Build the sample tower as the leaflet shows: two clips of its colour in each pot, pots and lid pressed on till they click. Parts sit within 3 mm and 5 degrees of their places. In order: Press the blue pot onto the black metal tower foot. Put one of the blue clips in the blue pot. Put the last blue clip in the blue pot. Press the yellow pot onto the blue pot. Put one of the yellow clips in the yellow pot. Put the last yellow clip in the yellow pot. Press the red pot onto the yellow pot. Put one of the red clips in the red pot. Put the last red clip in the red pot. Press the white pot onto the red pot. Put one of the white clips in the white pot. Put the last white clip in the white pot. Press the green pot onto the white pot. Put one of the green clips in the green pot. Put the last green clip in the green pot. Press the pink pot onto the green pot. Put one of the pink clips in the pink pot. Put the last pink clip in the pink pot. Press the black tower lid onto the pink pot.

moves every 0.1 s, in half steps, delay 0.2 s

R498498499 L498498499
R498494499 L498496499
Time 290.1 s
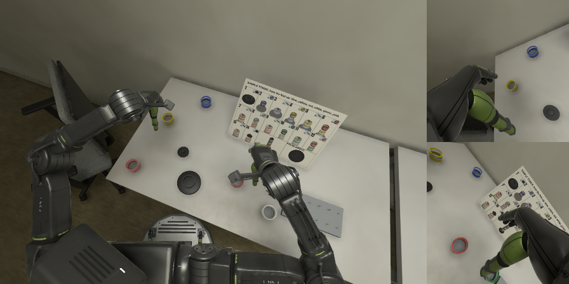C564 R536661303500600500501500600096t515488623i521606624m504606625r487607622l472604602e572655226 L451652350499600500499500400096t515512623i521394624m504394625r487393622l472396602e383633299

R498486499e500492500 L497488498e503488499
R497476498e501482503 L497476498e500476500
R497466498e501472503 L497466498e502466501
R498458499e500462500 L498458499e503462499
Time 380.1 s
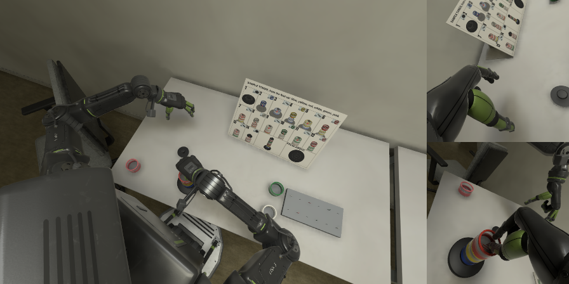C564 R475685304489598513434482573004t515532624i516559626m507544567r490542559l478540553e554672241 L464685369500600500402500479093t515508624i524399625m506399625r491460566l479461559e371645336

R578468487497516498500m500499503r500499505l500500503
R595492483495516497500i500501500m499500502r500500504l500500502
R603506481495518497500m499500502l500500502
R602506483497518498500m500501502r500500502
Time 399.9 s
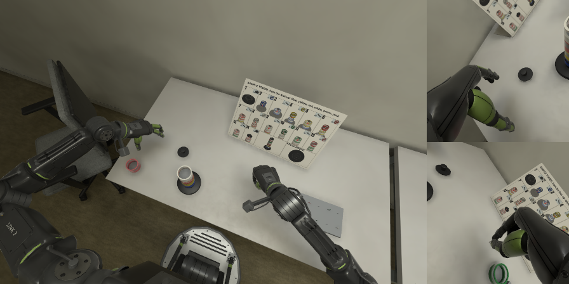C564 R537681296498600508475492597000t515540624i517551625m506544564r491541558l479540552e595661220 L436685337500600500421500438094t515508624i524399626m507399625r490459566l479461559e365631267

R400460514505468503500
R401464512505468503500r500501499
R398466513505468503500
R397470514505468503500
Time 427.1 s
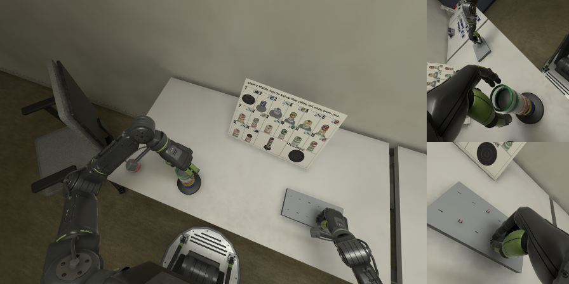C564 R610714263500600500537500593000t515538625i517552626m506543574r490540566l479540559e609641167 L472670303500600500408500540087t515504624i524402626m506401626r490458559l478460554e392657283

R496494500t500507497i501490497m500500497r500500497l500500498 L396500528500476500500r500501505l501501504
R496476500t501510495i502487495 L396522528500476500500m500493500r500500502
R494454501500498500500m500500497r500500497l501500497 L403538525500476500500r500500502
R475434506501494498500t501511496m500500497r500500497 L410550524500476500500
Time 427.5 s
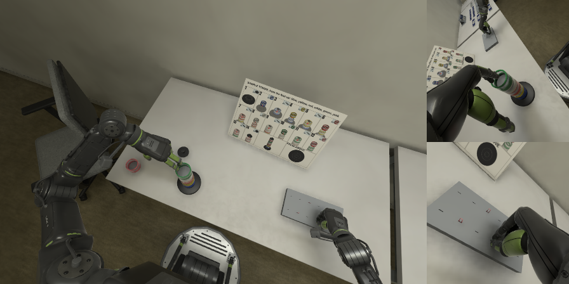C564 R610714263500600500536500593000t515540624i517552626m506543573r490540565l479540559e609641167 L454667308500600500403500524096t515510624i524395625m506396626r490460564l478461558e379651276

R452420513504490498500t502512496i502490496m500500497r500500497l501501498 L414558525502476501500e456482438
R426430520503488499500m500500497r500500497l500500498 L417564524502476501500
R409448526503488499500 L418566522500476500500
R401456531503486499500m500500497r500501497l500500498 L420568523499476502500
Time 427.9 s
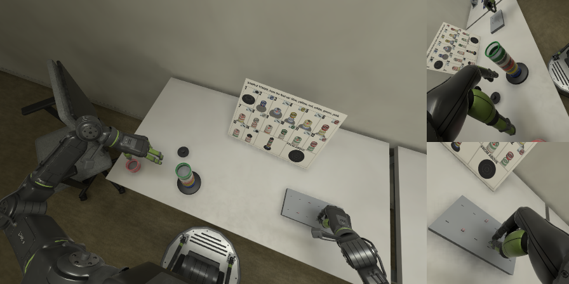C564 R604700265501600502532498595000t515540624i517550625m506543569r490540561l479540555e610635167 L434677314501600500400501506096t515512623i524394624m506394626r490460566l479461559e366645261

R401460531503486499500e490564550 L424570521501476503500
R398462531504486500500i501489496m501500497r500501498l500501498 L432578519502476501500
R399460530504488500500 L444584515500478500500
R401460528503488499500t502511497m500501498r499501498 L464576508502482501500
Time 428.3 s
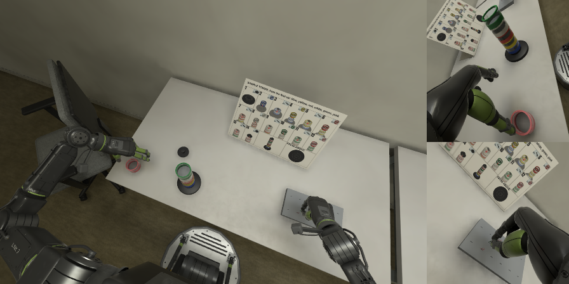C564 R581689272501600504522495597000t515540624i517551625m506543566r490541558l479540553e608650179 L414695320501600500401500484096t515512623i524394624m506394626r490460566l479461559e363650250

R399460530503488499500 L483564504501486503500
R401462531504488500500t502511496m500501499r500501499l500501499 L497534501
R402460529504486500500 L503508499500498500500
R401460528503486499500r500502499
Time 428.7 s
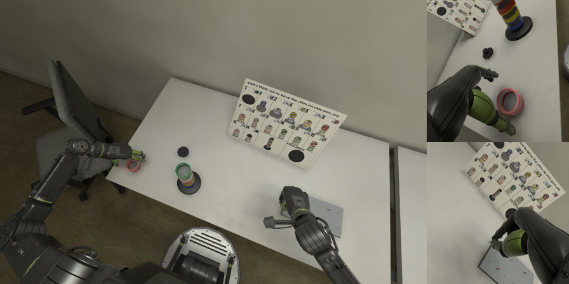C564 R559681279501600507513493599000t515540624i517551625m506544563r490542556l478541552e601662199 L407711322500600499404500472096t515512623i524394624m506394626r490460566l479461559e365656247

R402460529503488499500
R401460528504488500500
R402460526504486500500
R403462527503486502500e434486591
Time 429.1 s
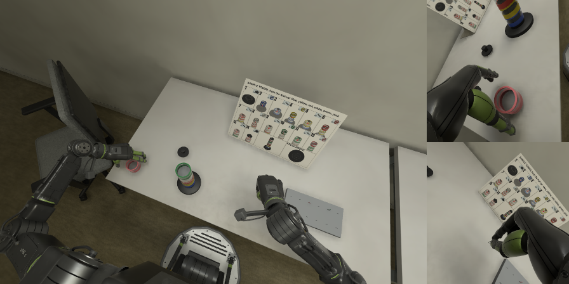C564 R537672287501600510503490599000t515540624i517551625m507545563r490543556l478542551e588666224 L408711322500600500404500472096t515512623i524394624m506394626r490460566l479461559e365656247

R403462527503488502500e431480585
R401464528504488500500e427474580
R399468530504488500500e442454575
R398472529503488502500e456432572
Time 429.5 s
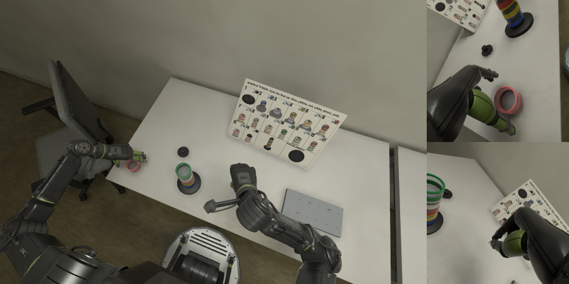C564 R517665293500599512495488599000t515540624i517551625m507545563r490543555l478542551e577664239 L408711322500600500404500472096t515512623i524394624m506394626r490460566l479461559e365656247

R398476529505488503500e460420565
R401484528505488503500e456424555
R402488529503488502500e442446544
R418492522503490502500e440476529
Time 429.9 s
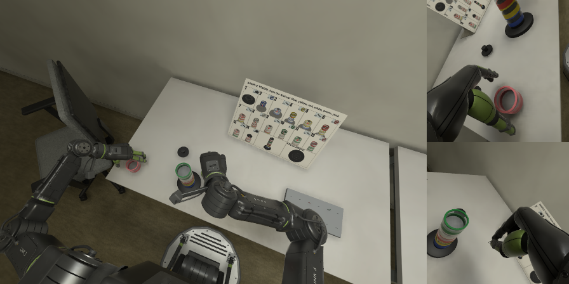C564 R492659301498599515485485598000t515540624i517551625m507545563r490543555l478542551e563646257 L408711322500600500404500472096t515512623i524394624m506394626r490460566l479461559e365656247

R439496514503492502500e458480519
R470500507e482486510
R494496501501498503500 L502496497
hold
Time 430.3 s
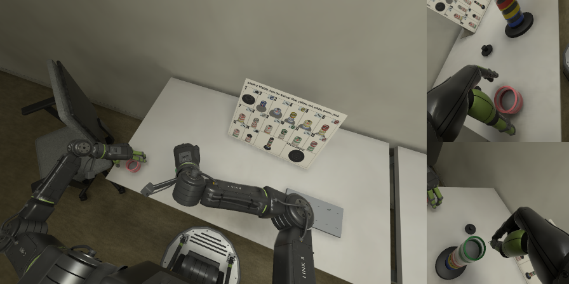C564 R475658306497599517478483596000t515540624i517551625m507545563r490543555l478542551e554641262 L407711322500600500404500472096t515512623i524394624m506394626r490460566l479461559e365656247

hold
hold
hold
hold
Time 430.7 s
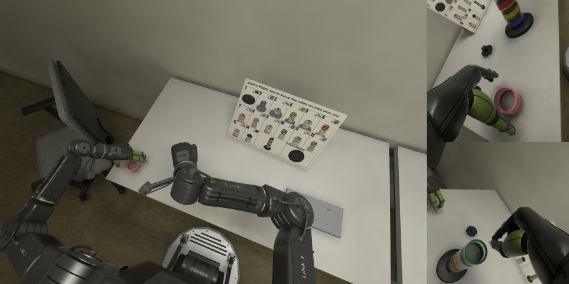C564 R475658307496599517478483596000t515540624i517551625m507545563r490543555l478542551e554641262 L408711322500600500404500472096t515512623i524394624m506394626r490460566l479461559e365656247

R503498495
L504498498
R502498497
hold
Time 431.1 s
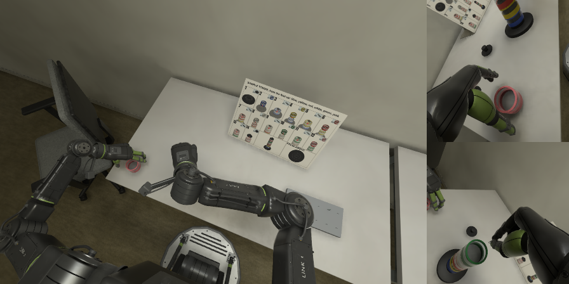C564 R475658306496599517478483596000t515540624i517551625m507545563r490543555l478542551e555641262 L407711322500600500404500472096t515512623i524394624m506394626r490460566l479461559e365656247

hold
R493528489e504494500
R488558481e504504498
R492566483e501520494
R496558491t502508498i502491497
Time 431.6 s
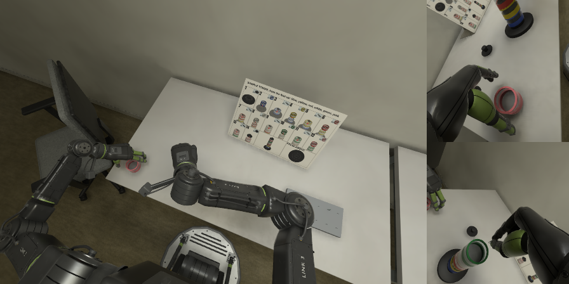C564 R474660306496599517477483596000t515540624i517551625m507545563r490543555l478542551e555641262 L408711322500600500404500472096t515512623i524394624m506394626r490460566l479461559e365656247

R499532494t501503499i501497499
Rt500499500i500501500
R502496497t500497500i499503500
R502488497t500495500i499505500
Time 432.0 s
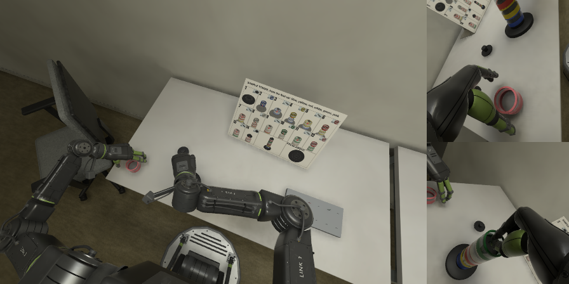C564 R473672304496599517478483596000t515540624i517551626m507545563r490543555l478542551e556645261 L408711322500600500404500472096t515512623i524394624m506394626r490460566l479461559e365656247

R504466498500502500500t500494500i499508500m500499505r500498504l500498504
R512446496500504500500t500495500m500499504l500499503
R544446490498506499500t500494500i499509500m500499507r500498507l501498505
R580456484497510498500r500500504l501500503
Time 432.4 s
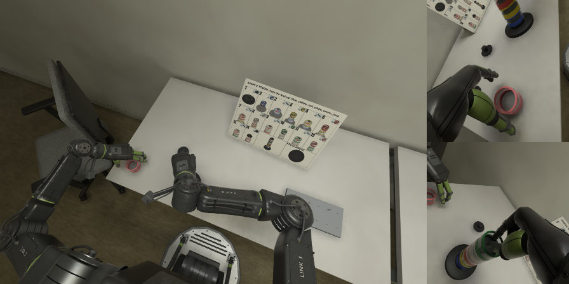C564 R473669304496598517478483596001t515535624i516556625m507544564r490543556l478541552e555644261 L408711322500600500404500472096t515512623i524394624m506394626r490460566l479461559e365656247

R602474483496510500500m499500505r500500504l500500503e577488474 L502496497
R608492484497510501500l500500502e584498463
R611500491498512499500m500500502r500500502e584502455
R610502497497510498500m500500502r500500502l500500501e580502451
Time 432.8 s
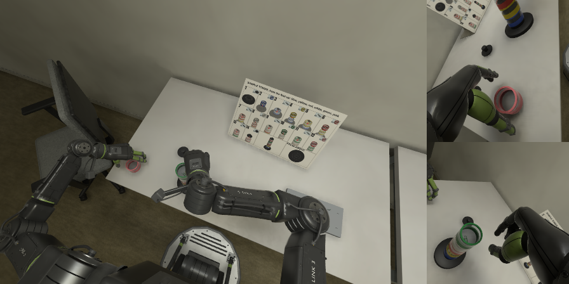C564 R491660301497599515485485598010t515529624i515565625m506543572r490541563l478540557e571640256 L408711322500600500404500472096t515512623i524394624m506394626r490460566l479461559e365656247

R608502503496510500500l500500501e577500444
R606504507496510500500r500499501e568496443
R610506509496512500500
R609508511498512499500
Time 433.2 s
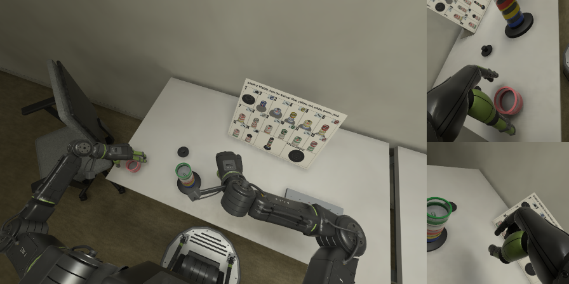C564 R512661300499599513492487599010t515529624i515565626m506543574r490541565l478540558e585641247 L408711322500600500404500472096t515512623i524394624m506394626r490460566l479461559e365656247

R609512506498510499500l501499501
R609518499497510501500
R608522492497512501500
R607528486497512501500
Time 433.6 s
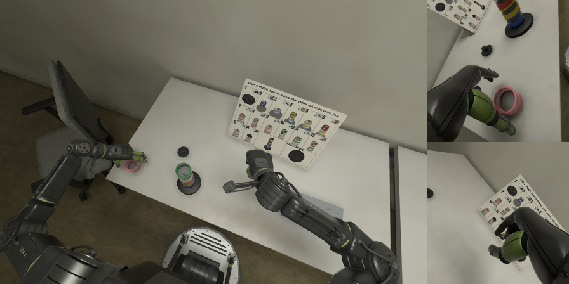C564 R536663302500599511500489599010t515529624i515565626m506543574r490540566l478539559e598640232 L408711322500600500404500472096t515512623i524394624m506394626r490460566l479461559e365656247

R604532480497510501500e537492422
R602534476498510499500e532488421
R599538469498512499500e525492421
R596540465497512501500e520488425
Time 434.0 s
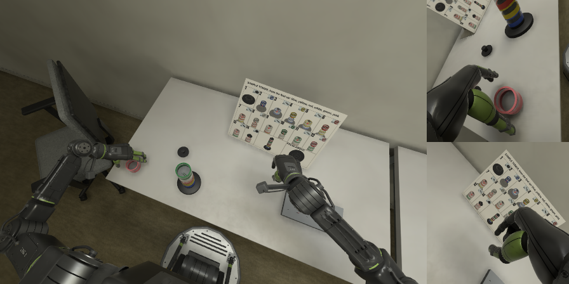C564 R562670299500600508509492599010t515529624i515565626m506543574r490540566l479539560e609639210 L408711322500600500404500472096t515512623i524394624m506394626r490460566l479461559e365656247

R595542464497512501500
R593544463497512501500
R592546461497510501500
R592546458497510501500
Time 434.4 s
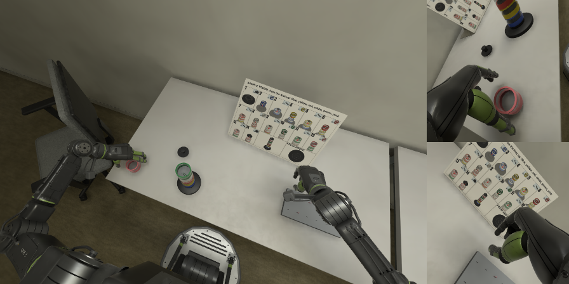C564 R583680292501600506518494598010t515529624i515565626m506543574r490540566l479539560e612637194 L408711322500600500404500472096t515512623i524394624m506394626r490460566l479461559e365656247

R589544459497512501500
R589546459497512501500
R591548460496510500500
R588550460497510501500
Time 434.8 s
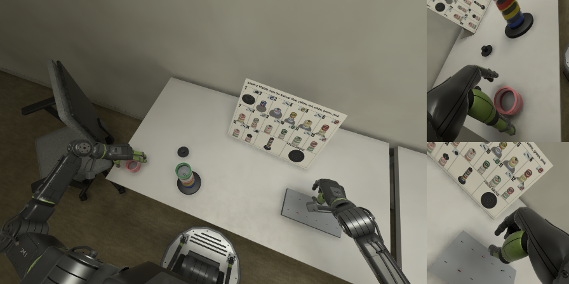C564 R600689284500600504525496597010t515529624i515565626m506543574r490540566l479539560e613634184 L408711322500600500404500472096t515512623i524394624m506394626r490460566l479461559e365656247

R579560464498512499500
R564570469498510499500
R537566483497508501500
R514554492
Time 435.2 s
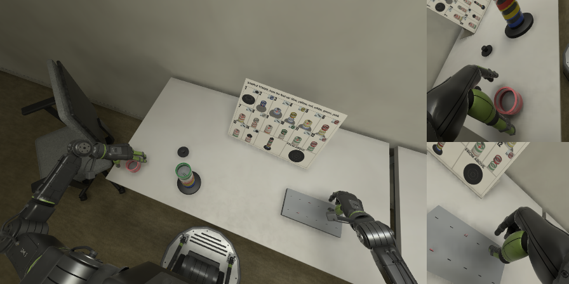C564 R621703274500600501534499594010t515529624i515565626m506543574r490540566l479539560e613633178 L408711322500600500404500472096t515512623i524394624m506394626r490460566l479461559e365656247

R504528498
hold
hold
hold
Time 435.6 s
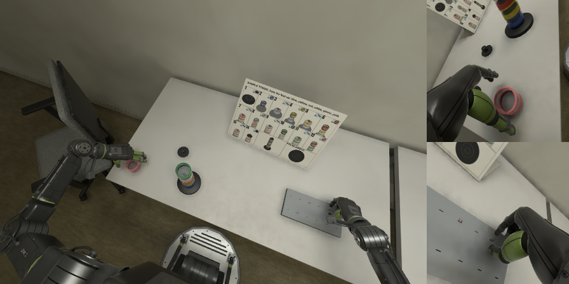C564 R625713273500600500536500593010t515529624i515565626m506543574r490540566l479539560e612636179 L408711322500600500404500472096t515512623i524394624m506394626r490460566l479461559e365656247

R498498499
hold
R498500499
R497502501
R497502501t500505500i500495500
hold
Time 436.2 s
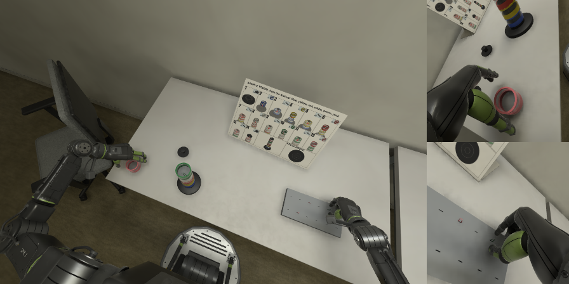C564 R625713273500600500536500593010t515529624i515565626m506543574r490540566l479539560e612637180 L408711322500600500404500472096t515512623i524394624m506394626r490460566l479461559e365656247

Ri500494500
Rt500504500i501494500
Rt500504500i501494500
Rt500504500i501494500
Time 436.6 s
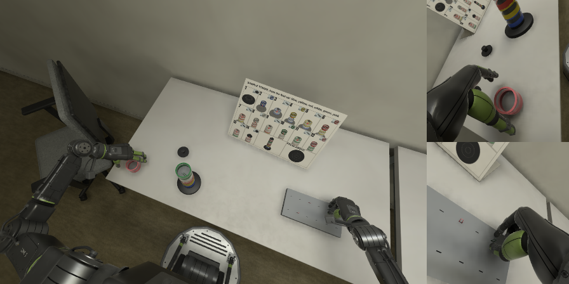C564 R624714273500600500536500593004t515533624i515561626m506543574r490540566l479539560e612637180 L408711322500600500404500472096t515512623i524394624m506394626r490460566l479461559e365656247

Rt500504500i501494500
Rt500504500
R499488497t500504500i500497499
R499470497500498500500t500501499i500498499
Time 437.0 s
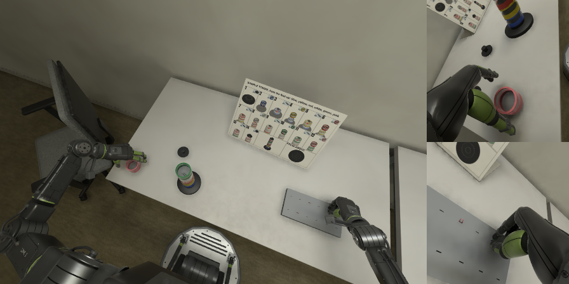C564 R624714273500600500536500593000t515538624i517554626m506543574r490540566l479539560e612637180 L408711322500600500404500472096t515512623i524394624m506394626r490460566l479461559e365656247

R488448500503490499500t501505498i501494498m500500499r500500499l500500499
R469428504503478499500t501511496i501491497m500500497r500500497l500500498
R445428509503470499500t502514495i502491496l501500497
R421440515503466499500m500500497r500500497
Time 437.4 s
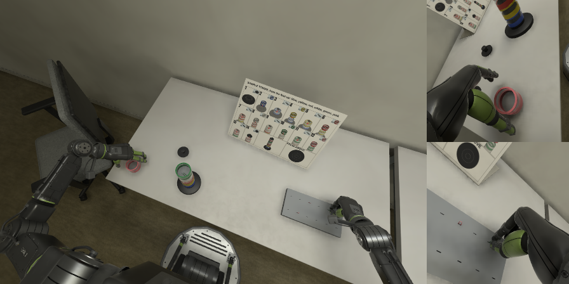C564 R623708274500600501533499594000t515537625i517549625m506543574r490540566l479539560e613634178 L408711322500600500404500472096t515512623i524394624m506394626r490460566l479461559e365656247

R407456518503464499500i502490496m500500497r500500497l501501497
R401464519502464501500m500500497r500500497e502500515
R402466517503466502500t502510497m500500497r500500497l500500498e502502520
R401464516503466502500i501488496m500500497r500500497l500500498e501506524
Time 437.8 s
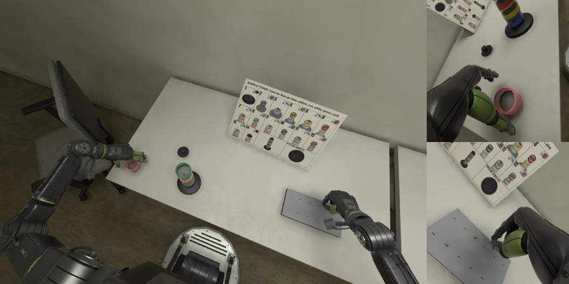C564 R605694277501600503506497600000t515540624i518551625m506544570r490540561l479539556e613631178 L408711322500600500404500472096t515512623i524394624m506394626r490460566l479461559e365656247

R401466516503464502500e501510533
R401466519503464502500m500500497r500501498l500501498
R400466518503464502500
R402464517503466502500t502512496i500491497m500501497
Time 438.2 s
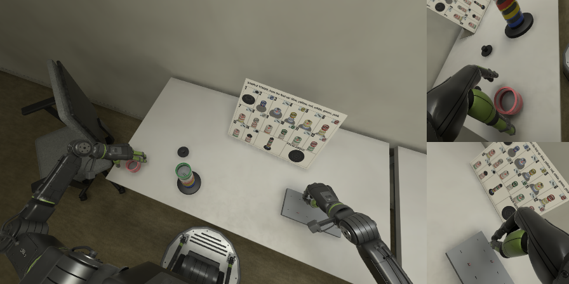C564 R583687282499600505479495598000t515539624i518549625m506544566r490540558l479540553e613633185 L408711322500600500404500472096t515512623i524394624m506394626r490460566l479461559e365656247

R403466516503466502500r499501499l500501499
R402466517503464502500
R402466517503464502500
R404464518503466502500t503512496i502490496r500501499l500501499
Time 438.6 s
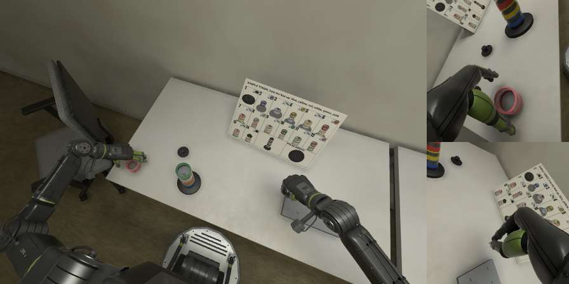C564 R564680286497600507457493590000t514539624i517550625m506544563r490541557l479541552e612636194 L408711322500600500404500472096t515512623i524394624m506394626r490460566l479461559e365656247

R402464517503466502500
R403466516502466504500e470504583
R402466517502464504500e466498585
R404466518502466504500
